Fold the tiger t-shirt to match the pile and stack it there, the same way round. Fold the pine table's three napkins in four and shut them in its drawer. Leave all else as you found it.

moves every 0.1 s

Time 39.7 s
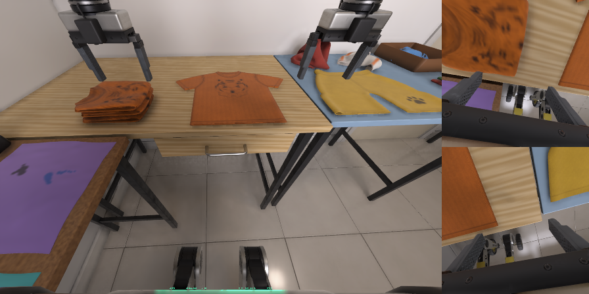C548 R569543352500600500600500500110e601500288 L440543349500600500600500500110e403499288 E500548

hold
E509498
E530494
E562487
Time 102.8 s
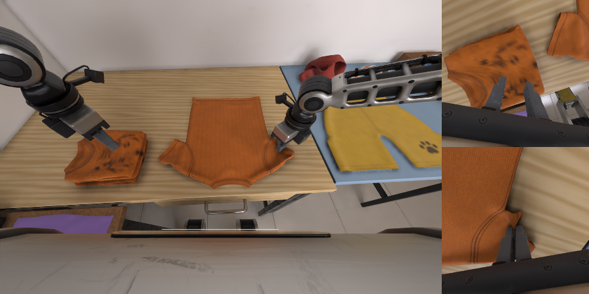C557 R552608319500600500583500556004e609519291 L428583307500600500584500446032e374521259 E500558

R497502497500500500500
hold
hold
hold
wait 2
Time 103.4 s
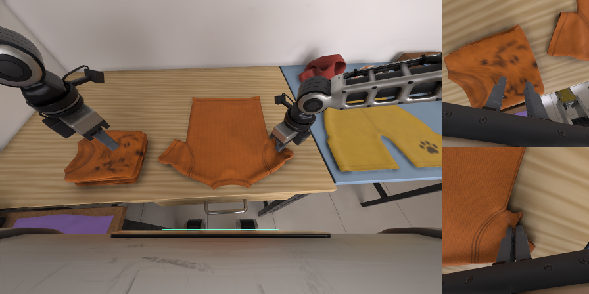C557 R551608318500600500583500555004e609519291 L428582307500600500584500446032e374521259 E500558

R499495499497500497500
R499489499495500494500
R498486500494500493500 L500500500
R498485500494501492500
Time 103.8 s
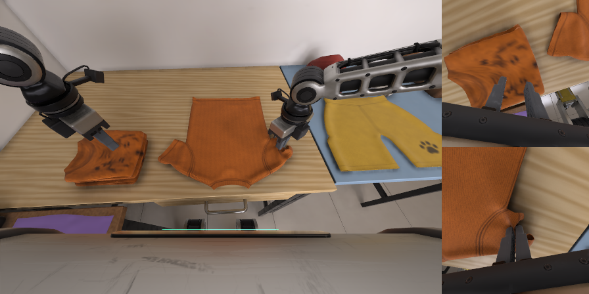C557 R551603318508599493583497555004e606517294 L428582306500600500584500446032e374521259 E500558

R496485500494502491500
R495485500493503491500
R494484500492503491500
R492484500492504491500
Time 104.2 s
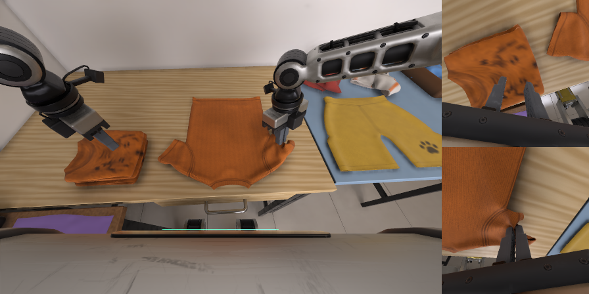C557 R548596318521596482585491552004e597514299 L428582306500600500584500446032e374521259 E500558

R490484500493505491500
R489484500493506491500
R487484500492507491500
R485485500492508491500
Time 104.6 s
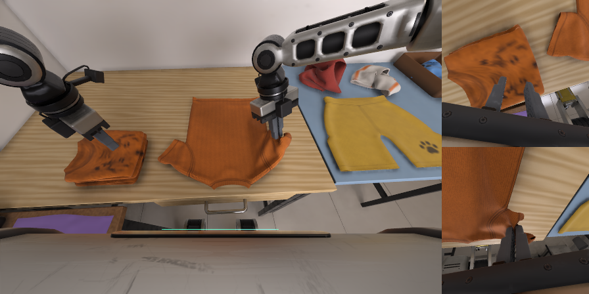C557 R543589318532590469588485545004e586512305 L428582306500600500584500446032e374521259 E500558

R483487499493509492500e474497509
R482488499494510493500e474498508
R481489500495512494500e476500507
R480491500496513495500
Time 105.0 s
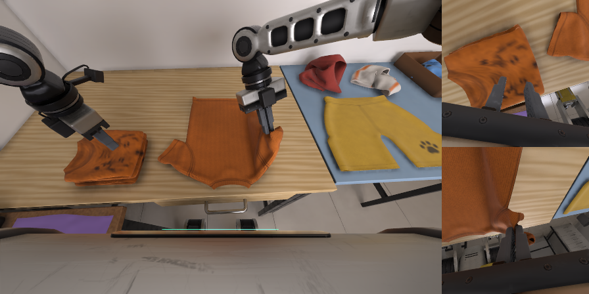C557 R535584318534583456593479532004e575511309 L428582306500600500584500446032e374521259 E500558

R480494499497514495500
R479496499498515495500
R478498500500515495500
R478500500501514496500
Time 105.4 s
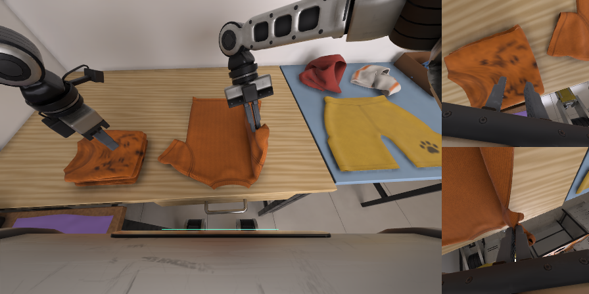C557 R525582318529580447595472511004e567513311 L428582306500600500584500446032e374521259 E500558

R479502500503514496500
R480504500504514495500
R481506500505513494500
R482508499506511494500e484499501
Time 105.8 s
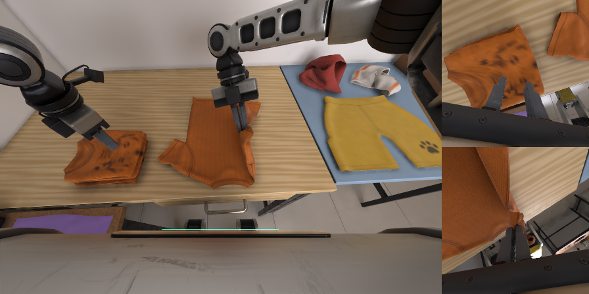C557 R517584317525581446593465490004e561514311 L428582306500600500584500446032e374521259 E500558

R483510499507510493500e482497500
R484511500508509492500
R486512500508507492500
R488513500508506492500
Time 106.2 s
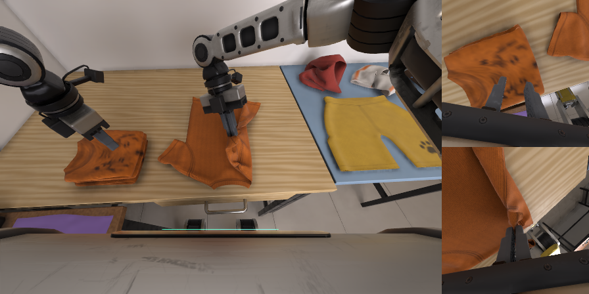C557 R510589317529583453586456474004e553514311 L428582306500600500584500446032e374521259 E500558

R490514500508505492500
R492515500508504491500
R493515500508503491500
R494515500507503492500
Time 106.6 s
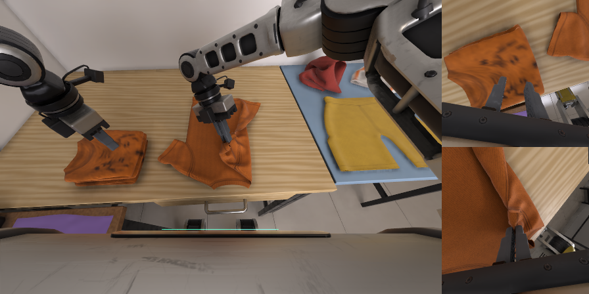C557 R507596317537584461578448464004e544516311 L428582306500600500584500446032e374521259 E500558

R496514500507502492500e487512499
R497513500507501492500e490517500
R498513500506501493500e491517500
R499511500505500494500e492510498
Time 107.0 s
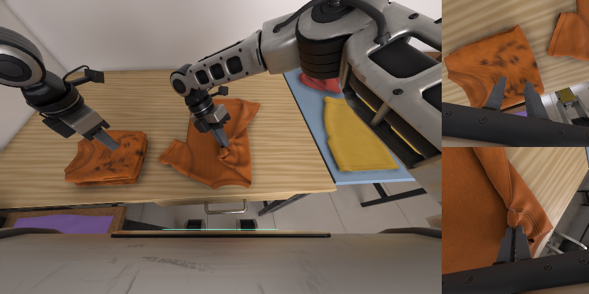C557 R505602317546583467571444457004e539523310 L428583306500600500584500446032e374521259 E500558

R499507500504500496500e493506498 Le500499500
hold
hold
hold
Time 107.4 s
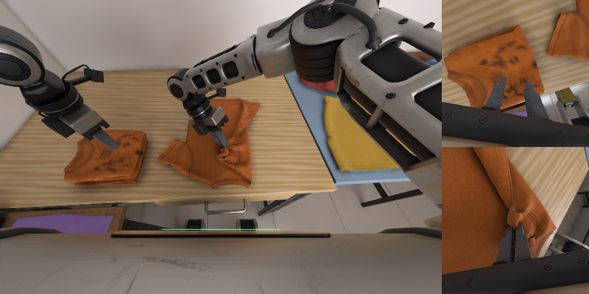C557 R505603317548582470569443456004e538524310 L428582306500600500584500446032e374520259 E500558

R505494499499498500500
R510489498499496500500
R511488498500496500500
R509489497500496500500
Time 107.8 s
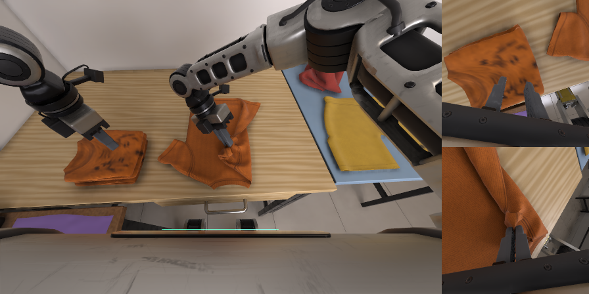C557 R509598316550582472571443460004e541520311 L428582306500600500584500446032e374520259 E500558

R508491498500495500500
R507493498500495500500
R505496499500496500500
R503498499500496499500
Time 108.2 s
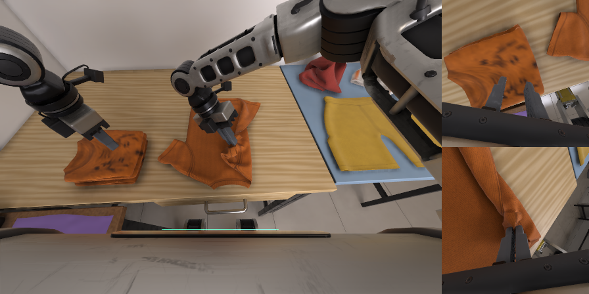C557 R512596316551582475574443465004e544517311 L428582306500600500584500446032e374520259 E500558

R502500499
R501501499500499500500
R500503499
R500505499
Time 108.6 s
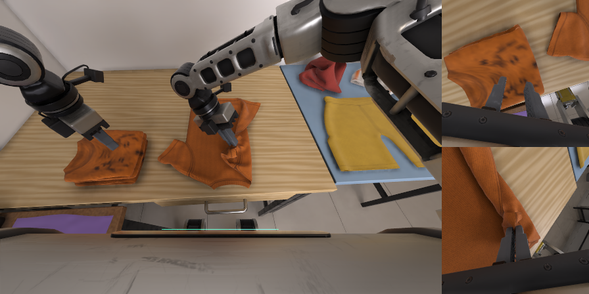C557 R512597315552582476575443466004e544517311 L428582306500600500584500446032e374520259 E500558

R500508499
R500510499
R500512499
R500512499
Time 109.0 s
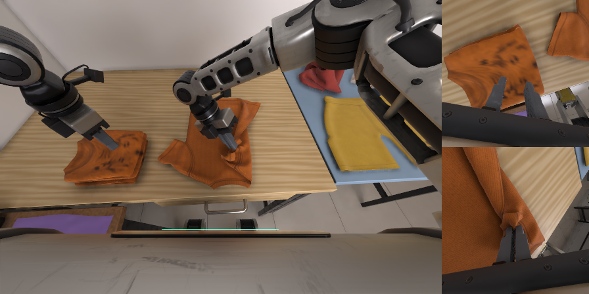C557 R512601315552582476575443466004e543519311 L428582306500600500584500446032e374520259 E500558

R500507500
hold
hold
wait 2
R501492501501498504500e509488500
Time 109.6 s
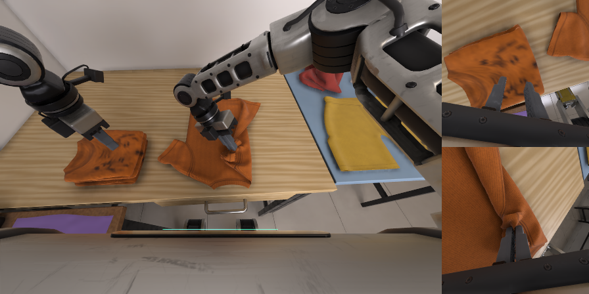C557 R512602315552582476575443466004e543521311 L428582306500600500584500446032e374520259 E500558

R503485502502495509500e519477500
R505482503503494510500e525478500
R507482503502495510500e527481499
R508483502502495510500
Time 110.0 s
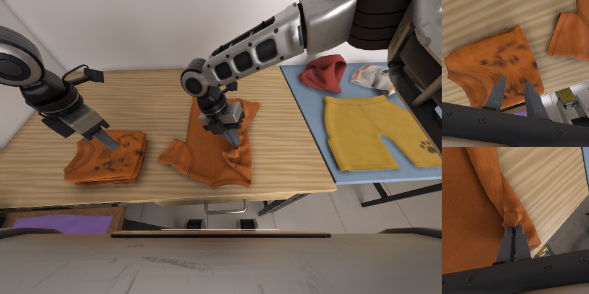C557 R514595316542589483584455470004e553511311 L428582306500600500584500446032e374520259 E500558

R509484501502495510500
R510484501502495510500
R512484501503495510500
R514484501503495510500
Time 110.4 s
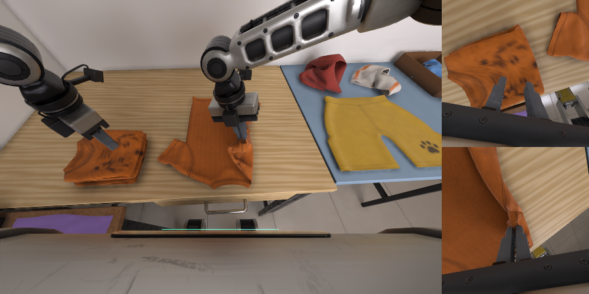C557 R519588316528595490592470476004e567505309 L428582306500600500584500446032e374520259 E500558

R516484500502495510500
R517488500502494510500
R516492500502494509500
R517500500502494508500
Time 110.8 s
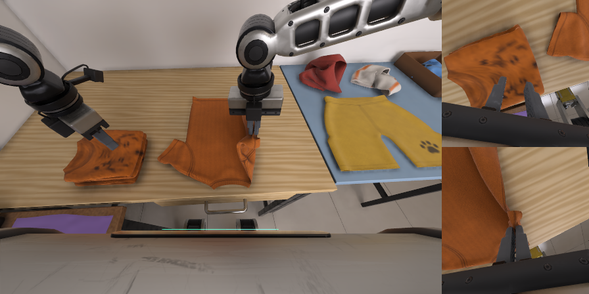C557 R525583316514599495597485483004e583502303 L428582306500600500584500446032e374520259 E500558

R518506500502493506500
R518512499501493506500e524507490
R517514499501493506500
R514513499501492506500
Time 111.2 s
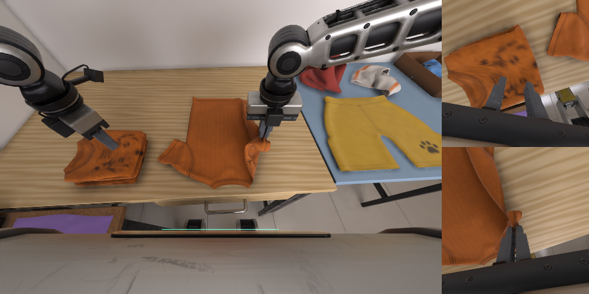C557 R533587316505600498600495494004e595505299 L428582306500600500584500446032e374520259 E500558

R508509499501493505500
R500502499501496503500
R494496499
R488493499
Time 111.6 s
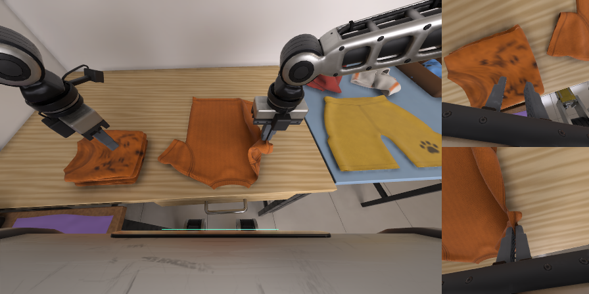C557 R534589316500600500600500500004e599507297 L428582306500600500584500446032e374520259 E500558

R485493499
R484499499500503497500
R485505500499506495500
R485512499498507494500
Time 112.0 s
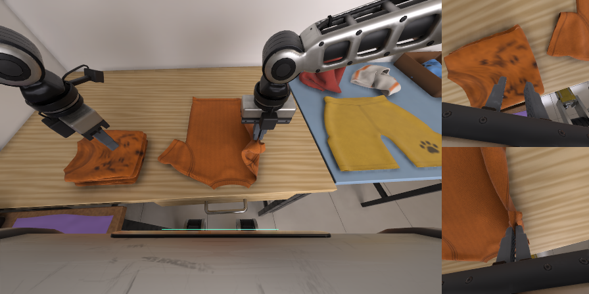C557 R527588315504600499600496496004e591506301 L428582306500600500584500446032e375520259 E500558

R484515499498508494500
R484516499499508495500e470504513
R485515499499507494500
R487512499498507492500
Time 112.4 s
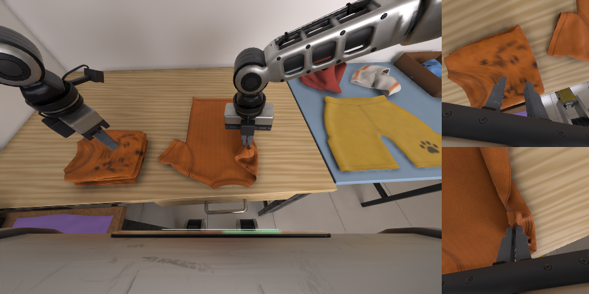C557 R521595315513599496598487485004e577508307 L428582306500600500584500446032e374520259 E500558

R489510499497507489500
R490509499497507488500
R490508499497506488500
R490508500497506488500
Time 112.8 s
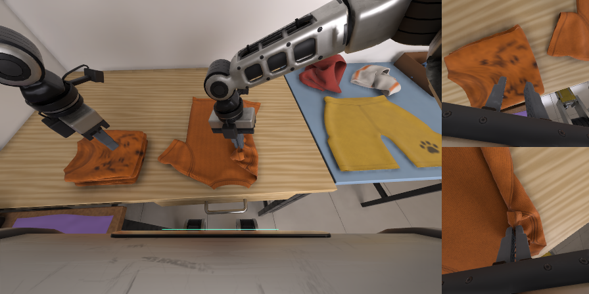C557 R516599315529595489592469476004e563512311 L428582306500600500584500446032e375520259 E500558

R490507500497506488500
R491506499497506488500
R492505499498506488500
R492505500498506488500
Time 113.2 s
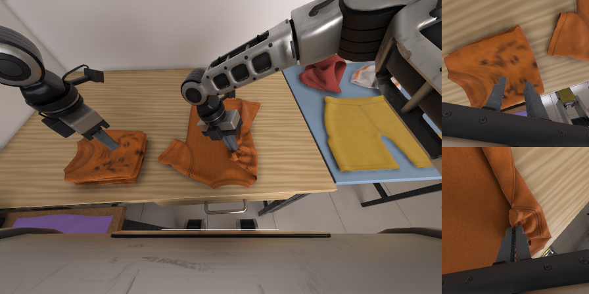C557 R512601314545588482582452469004e549517312 L428582306500600500584500446032e374520259 E500558

R492504500497506489500
R495502500498504494500
hold
R501500500
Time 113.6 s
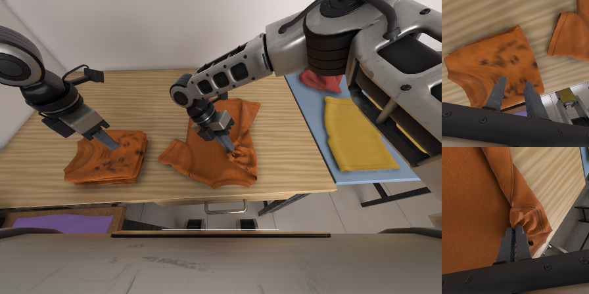C557 R510602314552582476575443466004e542522311 L428582306500600500584500446032e375520259 E500558

R501500500500500500500
hold
R499500500
R497500500
R495501500
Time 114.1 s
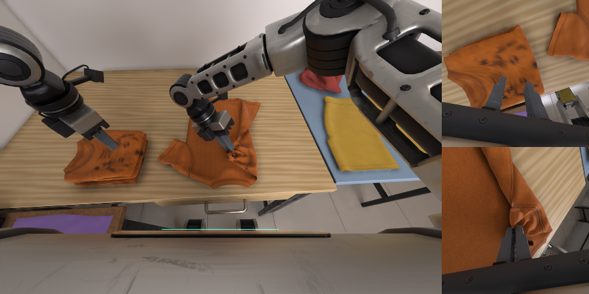C557 R509602314552582476575443466004e541522311 L428582306500600500584500446032e374520259 E500558

R495501500
R495500499500500500511
R497499500
R498498500500500500514
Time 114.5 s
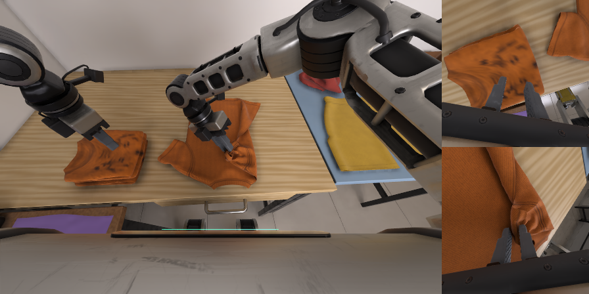C557 R508602314552582476575443466015e540522310 L428582306500600500584500446032e374520259 E500558

R499496500
R499495500500500500515
R499494501
R498494501e496494499
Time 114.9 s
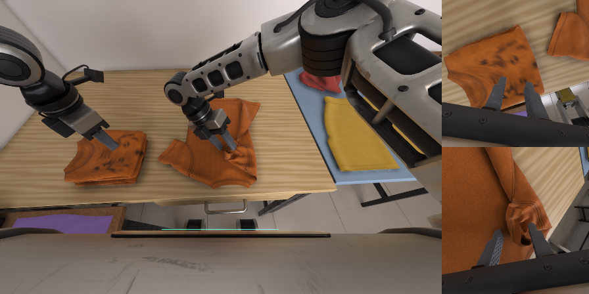C557 R507601314552582476575443466044e540521310 L428582306500600500584500446032e374520259 E500558

R494493502
R491493503
R489494503
R488493503
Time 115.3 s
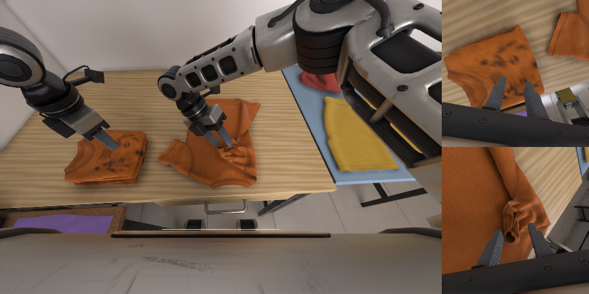C557 R504598316552582476575443466044e536520309 L428583306500600500584500446032e374520259 E500558

R489492503
R492490503
R494489502
R495488501
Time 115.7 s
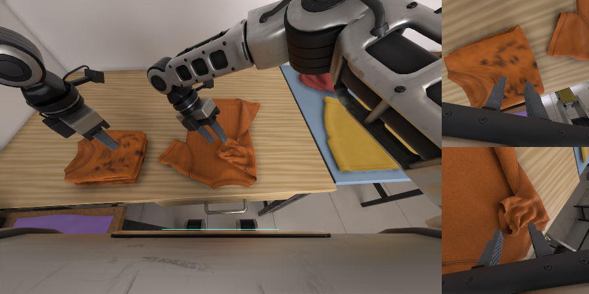C557 R500594317552582476575443466044e534519308 L428583306500600500584500446032e374520259 E500558

R495487501
R496486501
R498491501
hold
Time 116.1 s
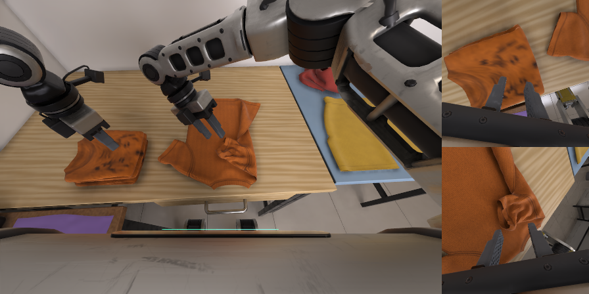C557 R498589317552582476575443466044e533517308 L428582306500600500584500446032e375520259 E500558

hold
R511501514502500503500
R523501527503500506496
R527500532503501507500e528491506
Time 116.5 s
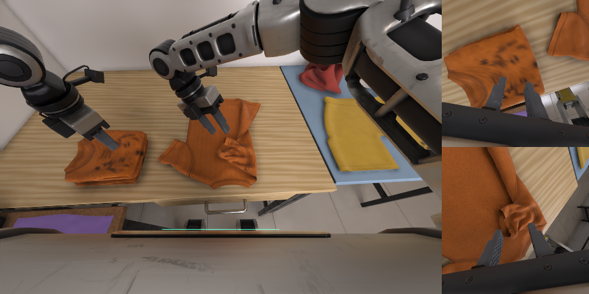C557 R503589323548585478577447465041e539516310 L428583306500600500584500446032e375520259 E500558

R524501531504501507500
R522501529504500507500
R523501529504500507497
R522500528504501506500
